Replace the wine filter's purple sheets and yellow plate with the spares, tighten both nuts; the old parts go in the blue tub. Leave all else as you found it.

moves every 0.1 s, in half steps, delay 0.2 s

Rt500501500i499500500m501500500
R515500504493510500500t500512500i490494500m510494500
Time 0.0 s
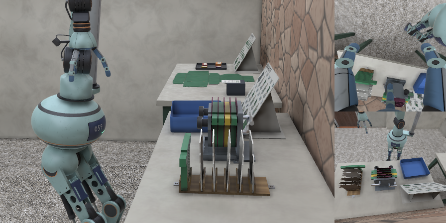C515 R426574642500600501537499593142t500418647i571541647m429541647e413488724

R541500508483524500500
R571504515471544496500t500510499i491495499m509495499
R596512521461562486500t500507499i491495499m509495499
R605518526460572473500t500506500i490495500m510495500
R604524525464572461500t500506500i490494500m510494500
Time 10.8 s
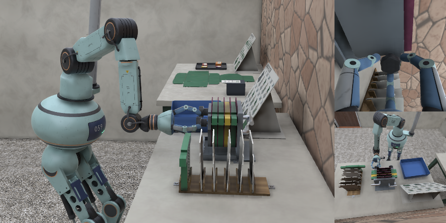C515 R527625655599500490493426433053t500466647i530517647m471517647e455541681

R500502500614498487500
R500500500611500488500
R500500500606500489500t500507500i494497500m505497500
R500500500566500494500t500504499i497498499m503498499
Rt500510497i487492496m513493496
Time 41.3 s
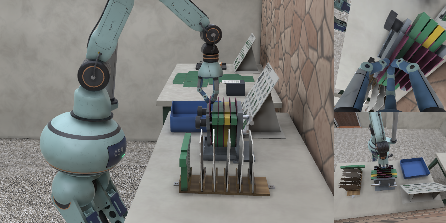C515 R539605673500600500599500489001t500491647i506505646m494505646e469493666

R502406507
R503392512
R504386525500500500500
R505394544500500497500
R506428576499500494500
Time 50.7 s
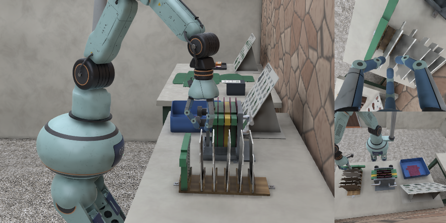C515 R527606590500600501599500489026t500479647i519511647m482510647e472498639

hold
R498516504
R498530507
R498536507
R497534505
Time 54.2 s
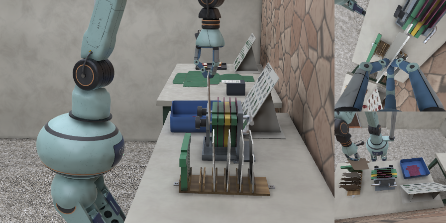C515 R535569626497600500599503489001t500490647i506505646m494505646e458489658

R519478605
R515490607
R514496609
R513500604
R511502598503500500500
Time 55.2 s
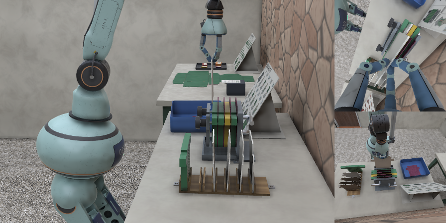C515 R542567672496600500599504489001t500490647i506505646m494505646e459489666

hold
R500500500
hold
hold
R496504501
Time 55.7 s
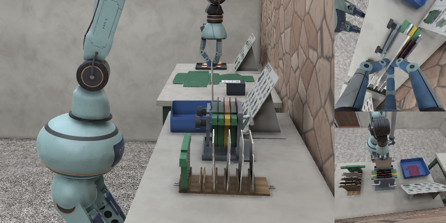C515 R541570672496600501599504489001t500490647i506505646m494505646e459489666

R491508502500498500500
R494510502
R498510501
R500510500
R500510500
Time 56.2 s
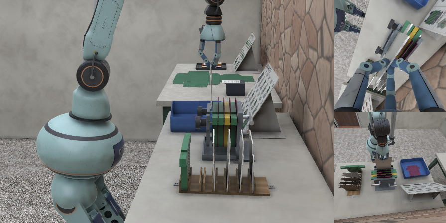C515 R540572673496600501599504490001t500490647i506505646m494505646e459489666

R500508500
R500506500
hold
R499502498
hold
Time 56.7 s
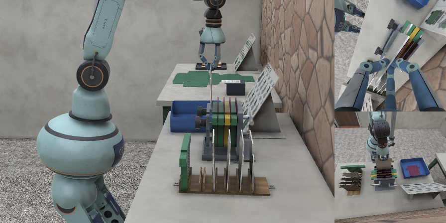C515 R540574673496600501599504490001t500490647i506505646m494505646e459489666

R500500500
R500502500
R502516499501500502500
R503534498
R503552498501500502500
R500564497
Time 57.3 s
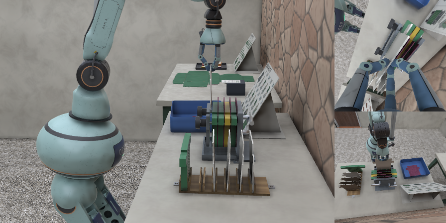C515 R540576672496600501599504490001t500490647i506505646m494505646e460489666

R500568497
R500568500
R500568500
R498566501
R497554500
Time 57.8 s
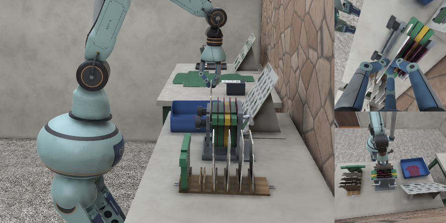C515 R541593672495600501599505490001t500490647i506505646m494504646e467492666

R499542498
R500530500
R500522500t500507497i492495496m507495496
R500512500t500503499i497498499m502498499
Rt500499500i501500500m499501500
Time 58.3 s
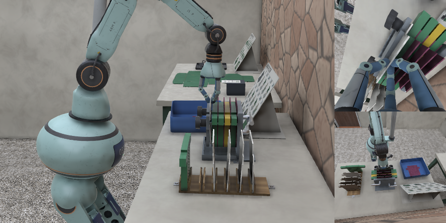C515 R540607672495600501599505490001t500490647i506505646m494505646e473495667

Rt500497500i503501500m497501500
Rt500496499i504502499m496502499
hold
Rt500499500m497502500
Ri502501501m497501501
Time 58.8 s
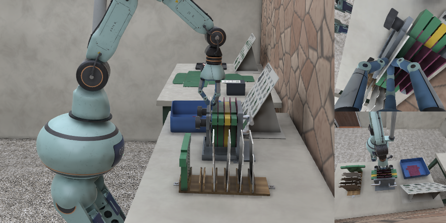C515 R541608672495600501599505490007t500486647i509506646m492506646e474495667

Ri502501501
hold
R500498500m499500500
R500484500i501500500m499500500
R503472500t500499500i502500500m498501500
R517472499500500497500
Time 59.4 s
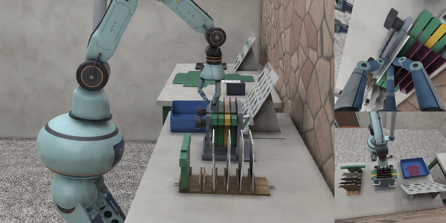C515 R541607672495600501599505490013t500485647i512508647m488507646e473494667

R529480498499502496500
R533490497498502494500
R529498498498500494500
R517500499
hold
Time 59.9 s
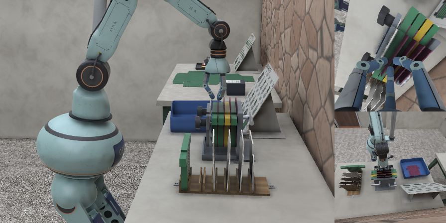C515 R546602671498600501599502489016t500484647i514508647m486508646e473495667

hold
hold
hold
R500512500
R501524502
R501528502
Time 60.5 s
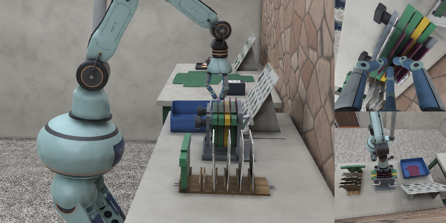C515 R548603671500600500599500489016t500484647i514508647m486508646e474495667

R500524500
R500514500
R500506500
Ri500502501
Rt500506500i496499501m503499501
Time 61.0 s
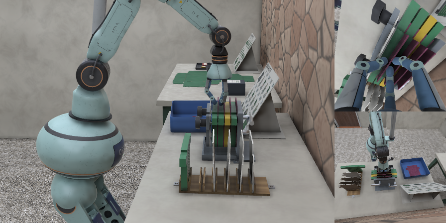C515 R548608672500600500599500489015t500484647i514506646m486507646e477497667

hold
Rt500506500i495499500m504499501
Rt500501500i494498500m505498500
Rt500500499i494497499m506497499
Ri495497499m506497499
Rt500504499i498498499m502499499
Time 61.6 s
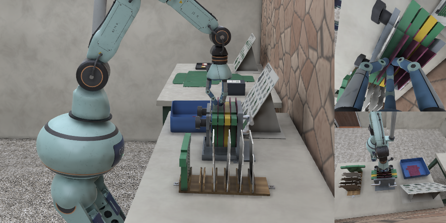C515 R548608672500600500599501489006t500488648i508505647m490505647e477497667

Rt500508497i495497497m505497497
Rt500511496i490494494m509495494
Rt500511494i488493492m511493492
Rt500510495
hold
Rt500510495i490493493m510494494
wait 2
R496500501
R490500500
R488500501
